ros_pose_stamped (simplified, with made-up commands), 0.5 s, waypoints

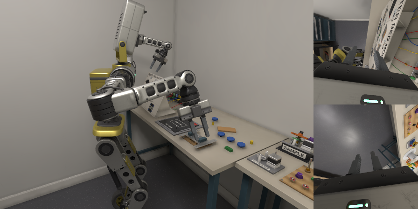R 357 -488 241, 28 -25 -93, 96 8 27, 30. L 251 456 338, -52 0 -86, 82 29 -49, 50. Base. Camera 146 -1096 573, 8 94 -32, 100 -8 0
right_pose: {position: {x: 0.3573, y: -0.4876, z: 0.2409}, orientation: {x: 0.680, y: 0.707, z: 0.008, w: 0.193}}
right_gripper: {position: 0.0299}
left_pose: {position: {x: 0.2513, y: 0.4555, z: 0.3385}, orientation: {x: -0.575, y: -0.773, z: 0.158, w: 0.216}}
left_gripper: {position: 0.0505}
base: {forward: 0.0000, left: 0.0000, turn_left: 0.000}

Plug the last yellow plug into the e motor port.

finished: true
